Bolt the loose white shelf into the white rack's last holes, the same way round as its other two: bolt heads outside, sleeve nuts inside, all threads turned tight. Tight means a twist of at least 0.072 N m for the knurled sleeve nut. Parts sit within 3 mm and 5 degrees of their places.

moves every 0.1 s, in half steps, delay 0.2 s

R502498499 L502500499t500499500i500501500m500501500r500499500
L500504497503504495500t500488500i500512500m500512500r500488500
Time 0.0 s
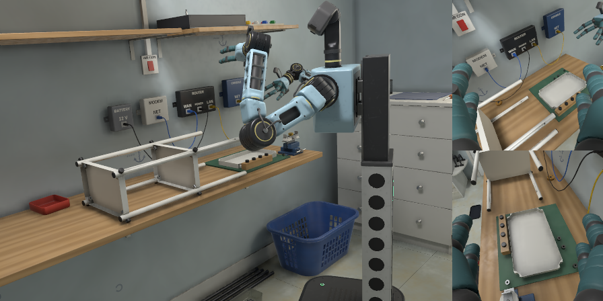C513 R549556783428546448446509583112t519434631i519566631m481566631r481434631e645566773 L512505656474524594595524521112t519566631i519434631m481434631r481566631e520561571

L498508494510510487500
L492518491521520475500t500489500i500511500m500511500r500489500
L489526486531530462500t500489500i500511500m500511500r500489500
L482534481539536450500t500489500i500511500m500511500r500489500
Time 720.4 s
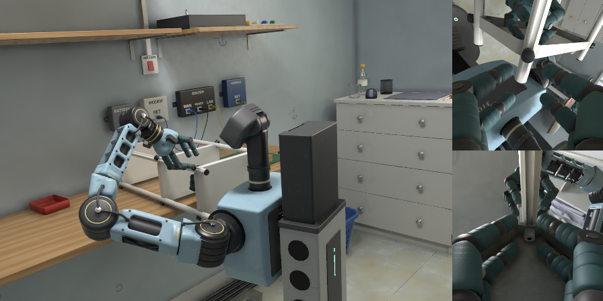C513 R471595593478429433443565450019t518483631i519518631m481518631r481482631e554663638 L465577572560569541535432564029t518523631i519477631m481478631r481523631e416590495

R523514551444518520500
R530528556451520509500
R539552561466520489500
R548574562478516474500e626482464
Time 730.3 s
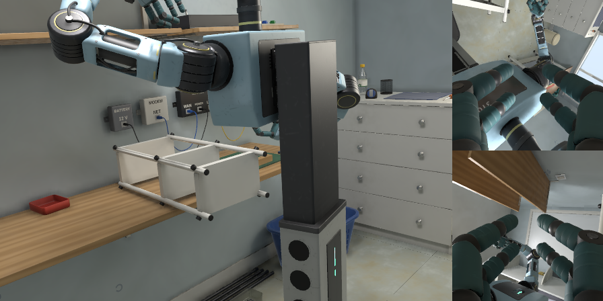C513 R524564660413452488455587479019t518483631i519518631m481518631r481483631e600539618 L465469572560569541535432564029t518523631i519477631m481478631r481523631e416481495

hold
hold
B502499495
B509497482
B518494464
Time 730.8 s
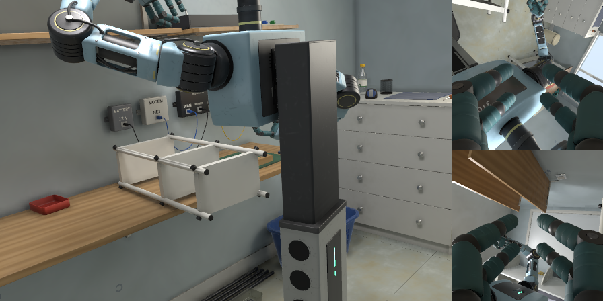C513 R524564660413452488455587479019t518483631i519518631m481518631r481483631e600539618 L465469573560569541536432564029t518523631i519477631m481478631r481523631e416481495

B526491447
B530489438
B530489436
B527491443
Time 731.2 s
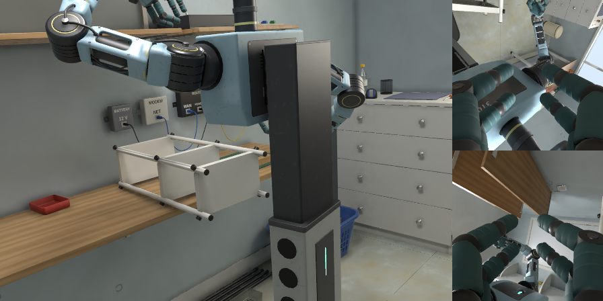C513 R535564667412452499453587486019t518483631i519518631m481518631r481483631e605539616 L465469588565569533544432558029t518523631i519477631m481478631r481523631e406481518

B520493457
B511496476
hold
hold
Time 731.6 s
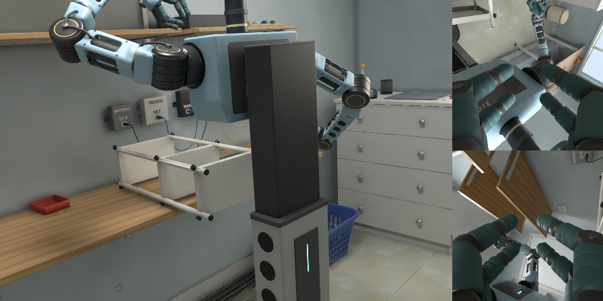C513 R547564674413452511451587491019t518483631i519518631m481518631r481483631e609538612 L467469605568569524551432553029t518523631i519477631m481478631r481523631e399481541

hold
hold
hold
hold
